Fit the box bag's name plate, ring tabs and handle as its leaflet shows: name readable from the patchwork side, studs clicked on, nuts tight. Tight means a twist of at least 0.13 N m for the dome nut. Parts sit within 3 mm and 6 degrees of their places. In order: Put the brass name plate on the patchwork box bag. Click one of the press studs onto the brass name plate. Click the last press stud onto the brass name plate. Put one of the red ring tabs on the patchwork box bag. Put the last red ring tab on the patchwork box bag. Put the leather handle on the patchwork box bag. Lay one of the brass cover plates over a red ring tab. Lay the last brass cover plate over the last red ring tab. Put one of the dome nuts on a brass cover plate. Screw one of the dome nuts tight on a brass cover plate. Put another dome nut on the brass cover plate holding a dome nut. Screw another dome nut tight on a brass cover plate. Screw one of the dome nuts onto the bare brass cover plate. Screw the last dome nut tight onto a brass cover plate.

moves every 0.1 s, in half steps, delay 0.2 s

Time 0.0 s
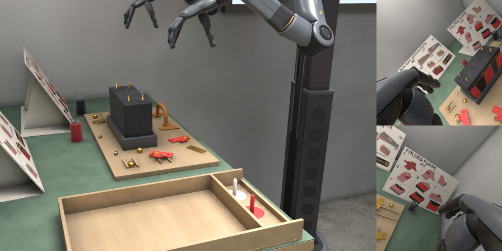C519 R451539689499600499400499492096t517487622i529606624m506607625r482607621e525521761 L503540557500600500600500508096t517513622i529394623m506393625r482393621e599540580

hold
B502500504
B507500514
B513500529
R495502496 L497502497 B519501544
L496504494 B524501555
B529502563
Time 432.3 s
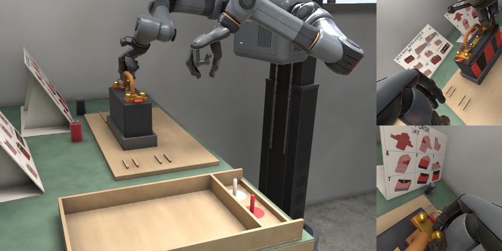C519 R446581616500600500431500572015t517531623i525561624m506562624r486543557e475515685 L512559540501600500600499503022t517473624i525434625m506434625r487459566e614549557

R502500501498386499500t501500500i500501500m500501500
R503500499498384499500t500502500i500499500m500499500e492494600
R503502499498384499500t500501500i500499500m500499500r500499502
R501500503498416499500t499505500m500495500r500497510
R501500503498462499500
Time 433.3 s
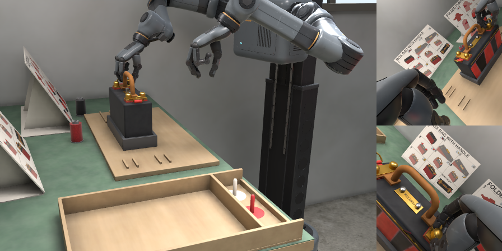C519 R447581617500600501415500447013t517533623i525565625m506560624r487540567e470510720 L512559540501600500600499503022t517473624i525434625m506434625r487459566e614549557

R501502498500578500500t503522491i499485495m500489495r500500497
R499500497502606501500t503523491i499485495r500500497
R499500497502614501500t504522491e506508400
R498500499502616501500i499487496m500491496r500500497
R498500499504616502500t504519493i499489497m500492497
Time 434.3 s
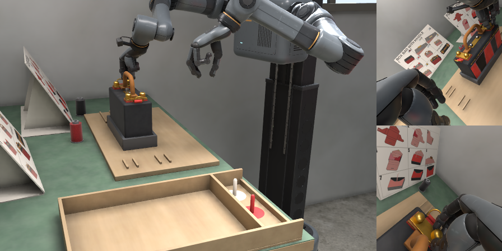C519 R447581616500600500450500587012t515532623i525563624m506560624r487540561e479508680 L512559540501600500600499503022t517473624i525434625m506434625r487459566e614549557

R501496507498386499500t500498500i500503500m500502500
R500498504498384499500t500499499i500501499
R502500501498386499500t500501499i500498499m500499499
R503502499498386499500i500498500
R502502501498386499500t501499501i500501501m500501501r500500502e493502598
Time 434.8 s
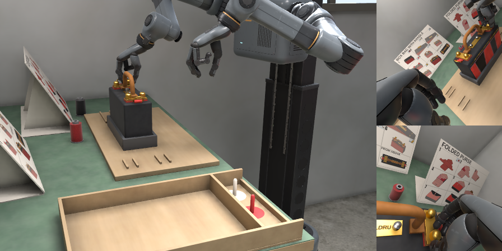C519 R446580617500600500401500515017t516530623i525566624m506562624r487540561e474500697 L512558541501600500600499503022t517473624i525434625m506434625r487459566e614549557

R501502503498414499500t501502501m500498501r500500505
R501500503497462501500i500502500m500503501r500500505
R500502500498492499500t501504500
Rt501505499i500494499m500497499r500500501
Rt502516494i499488497m500490496r500500498
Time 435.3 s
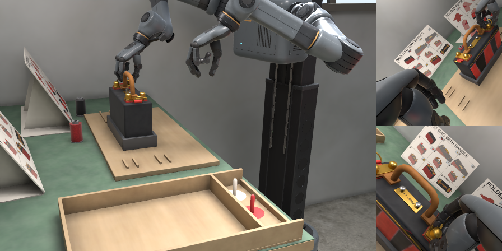C519 R447581618500600500415500447016t517532623i525567625m506562624r487540566e473500716 L512558541501600500600499503022t517473624i525434625m506434625r487459566e614549557

R500500500t503526489i499483495m500485494r500500497
R500500500500530500500t503527488i499484495m500487494
R500500500502576501500r500500497e502494437
R498500499502606501500t504525489m500488495r500500497
R498500499502614501500t504524490m500489495e511506399
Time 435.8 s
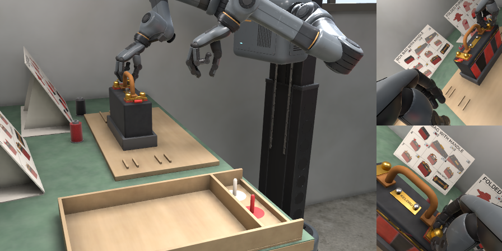C519 R447581617501600500407500462009t517536622i525563624m506559623r487540564e472501715 L512558541501600500600499503022t517473624i525434625m506434625r487459566e614549557

R496500498502614501500t503522491i499487496m500490496r500500497
R496500500502614501500t503520492i499488496m500492496e521522400
R497500501502584501500t503518493i499490497m500493497r500501497
R499500502503538499500t503517494i499491498m500494498
R499500502t502516495i499492498m500495498r500501498
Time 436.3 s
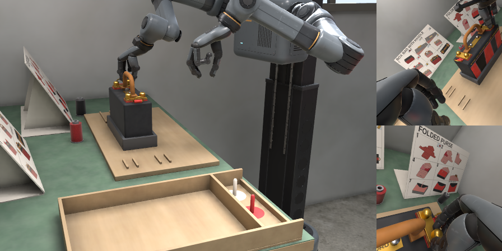C519 R447581616500600499421500561009t517535623i525562624m506558623r487540559e476503689 L512559540501600500600499503022t517473624i525434625m506434625r487459566e614549557

R498500504500500500500t502515495r500501498
Rt502514495i499493497r500501499
Rt502512496i500494498m500496498r500501499
R497500501500530500500t501506498i500497499m500498499
R496500500500576500500t499500500i500500501m500501500r500499501e519526447
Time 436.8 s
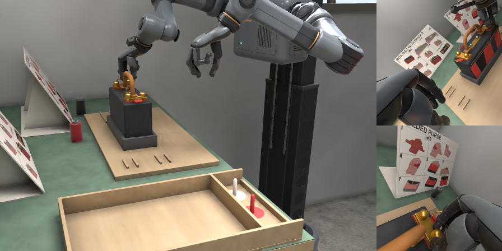C519 R447581616500600500427500568010t517534623i525563624m506558624r487542557e477505685 L512559540501600500600499503022t517473624i525434625m506434625r487459566e614549557

R497498501500544500500t500499500i500501500r500499501e520496461
R498498499500460500500t501500500i500502500m500502500
R499496502500404500500t501499500i500503500m500502500
R502498505498386499500t501498500i500503500m500503500
R502500505498384499500t500497500i500502500m500503500
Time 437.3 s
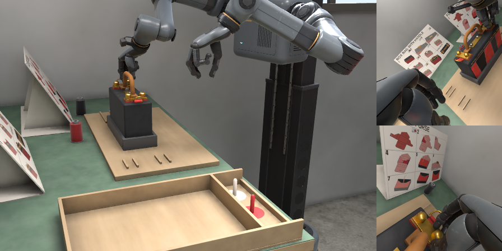C519 R446581616500600500431500572015t517531623i525565625m506561624r487542557e479504681 L512559540501600500600499503022t517473624i525434625m506434625r487459566e614549557

R502500501498386499500t500500499i500499500m500501500
R503500499499386497500r500500502e487492602
R502502501499384497500t500500501m500501501r500499507
R501502503496414498500t500502501i499494500m500496501r500499509e497502573
R499502502496462500500t500503501
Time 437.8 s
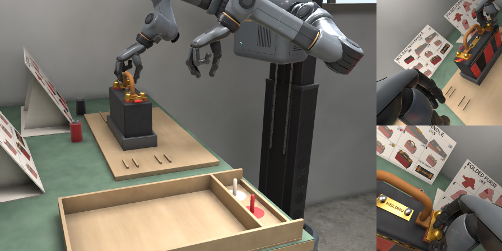C519 R447581617500600501404501472018t517530623i525565625m506563624r487541558e473499707 L512559540501600500600499503022t517473624i525434625m506434625r487459566e614549557

Rt500505500i500499500
Rt500507498i500495498m500498498r500500501
R503502499501532498500t501510496i500494497m500497497r500500497
R503502499501578498500t501508497e502498437
R501502498502606501500t502510497i499492498m500495498
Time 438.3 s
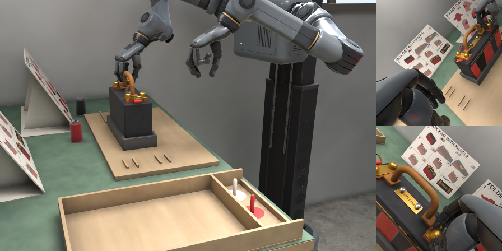C519 R446581617500600500414500450012t516533623i525564625m506560624r487540566e473499716 L512559540501600500600499503022t517473624i525434625m506434625r487459566e614549557

R499500497502614501500t503517494i499489497m500493497r500500497e511506398
R499500497502616501500t504524490i499486495m500490495
R499500497502616501500t505523491i499488496m500492496r500500497e522522398
R496500498502616501500t503511497i500494498m500497499r500501500
R496500498502616501500t501499500i500501500m500502501r500500502e528538414
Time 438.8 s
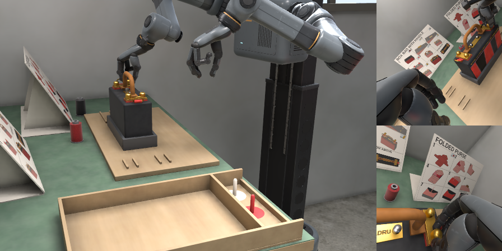C519 R447581617500600499411501545008t515534622i525562624m506556622r487541562e475500694 L512558540501600500600499503022t517473624i525434625m506434625r487459566e614549557

R498498499503556499500t501498500i500502500m500503501e523506449
R498496499503462499500t501498500i500502500m500504500
R498496504500404500500t501498500i500502500m500503500
R499498506498388499500t500498500i500502500m500503500
R501500503498386499500i500501500
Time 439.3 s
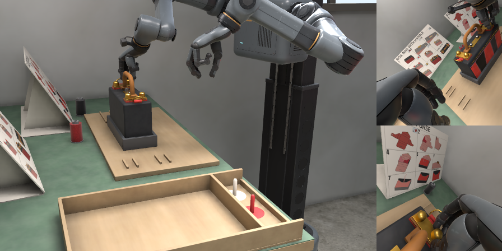C519 R447581616500600501430500572014t515531623i525564624m506560623r487541563e480503681 L512559540501600500600499503022t517473624i525434625m506434625r487459566e614549557

R502500501498386499500t501498501m500503502r500500503e481484599
R502500501498386499500t502499501r500500504
R502502501496386498500i500501500e491500597
R501504503496416498500t501505500i500496500m500496500
R499500502498464499500t500505499i500499500m500497499
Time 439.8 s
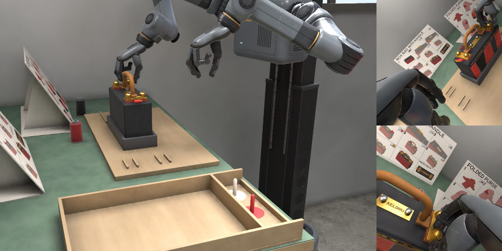C519 R447581617500600501404500472020t517528624i525565624m506564625r487540566e474497706 L512559540501600500600499503022t517473624i525434625m506434625r487459566e614549557

Rt501514496i500494499m500493497r500500498
Rt502523491i499489496m500490495r500500497
R500500500498500499500t503528488i499486495m500487494
Rr500500497
R500500500500530500500i499486495m500487494r500500497
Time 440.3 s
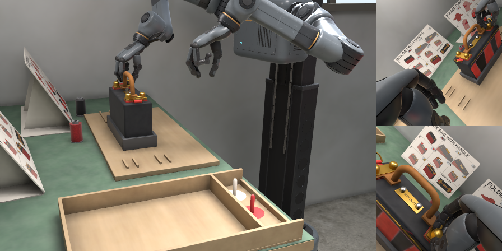C519 R447581617500600500415500447010t517535622i525563624m506560623r487541565e473498715 L512559540501600500600499503022t517473624i525434625m506434625r487459566e614549557

R499500497502578501500e503496435
R497500497502606501500t504524489m500489495r500500497
R496500498502614501500t504524490i499487496m500490496e514504401
R496500498502616501500t504522491i499488497m500491496r500500497
R496500500502614501500t503521491i499489497r500501497
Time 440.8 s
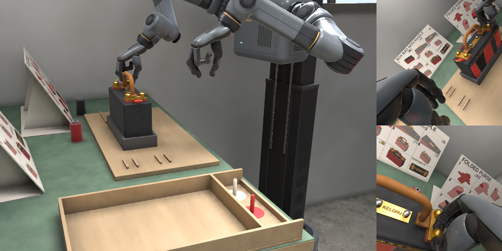C519 R447581617500600499400500503008t516536622i525563624m506559623r487541561e474498704 L512558540501600500600499503022t517473624i525434625m506434625r487459566e614549557

R497500501503584499500t503520492i499490497m500492497e519520429
R499500502503538499500t503518493i499491497m500493497
Rt503517494i499492497m500494497r500501499
R498500504t503516494i499493497
R498500504500500500500t503514495i499493498m500495498r500501499
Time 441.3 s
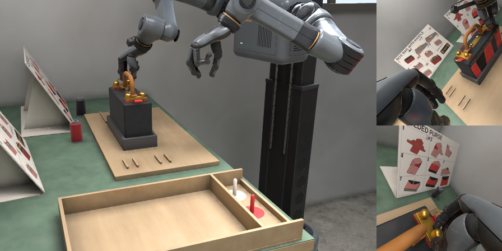C519 R447581616500600500427500568009t516535623i525563624m506559624r487542557e478502684 L512559540501600500600499503022t517473624i525434625m506434625r487459566e614549557

R497500503500530500500t501507498i500497499m500498499
R495498502502576501500t499500500i500500501m500500501r500499501
R497498501502546501500t499500500i500501500m500501500r500499501
R497498501500460500500t500500499i500502500m500502500
R498496504498404499500t501499500i500502500m500503500e480458568
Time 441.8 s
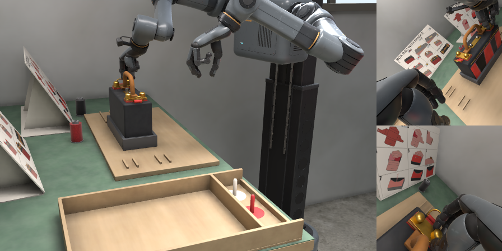C519 R447581616500600500450500587012t515533623i525564625m506560624r487542557e480506678 L512559540501600500600499503022t517473624i525434625m506434625r487459566e614549557

R501496507498388499500t501498500i500503500m500503500
R502500505498386499500i500501500
R502502501499386497500t500502499i500497500m500500499e484480598
R500504500499386497500
R502504501498386499500t500499500i500501500m500501500r500499505e490500599
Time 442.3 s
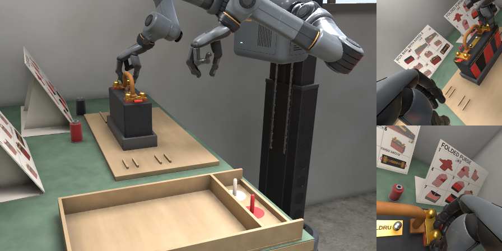C519 R447580617500600500401500515018t516530623i525566624m506563624r487542557e475499696 L512558541501600500600499503022t517473624i525434625m506434625r487459566e614549557

R501502503497414501500t501497501i500497500m500497501r500499509
R501502503498462499500i500500501
R500502500498492499500i500499500
Rt500507499i500496499m500499499r500500501
R500502500t502519494i499490496m500494496r500500498
